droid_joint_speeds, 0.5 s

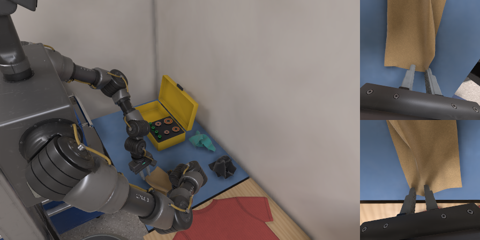R joints 35 13 -59 64 -70 -51 14, 449 -130 17, 0 0 -100, 98 22 0, 20. L joints 56 15 -115 87 -43 -36 76, 389 88 22, 13 -11 -98, -97 -23 -10, 24. Torso joints 930. Base. Camera 88 -672 1072, 41 64 -65, 85 -52 3

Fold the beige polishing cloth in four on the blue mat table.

[0.01, 0.26, 0.07, 0.49, -0.18, 0.24, 0.27, 0.73, 0.10, 0.23, 0.06, 0.39, 0.02, -0.07, 0.02, 0.73, 0.000, 0.000, 0.000, 0.000]
